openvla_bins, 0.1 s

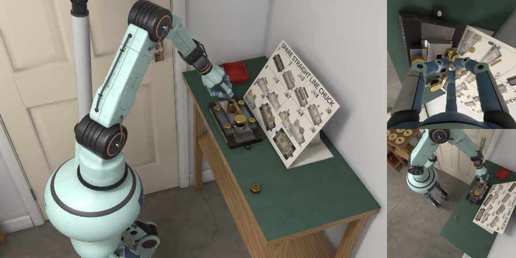R 138 -143 1745, 59 56 58, 80 -46 -38, 14, tips 0 -16 146, 13 8 146, -13 7 146. Base. Camera 1215, -1 -72 -70

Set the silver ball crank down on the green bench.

127 122 129 128 125 126 0 128 128 128 127 127 127 128 128 128 128 128 128
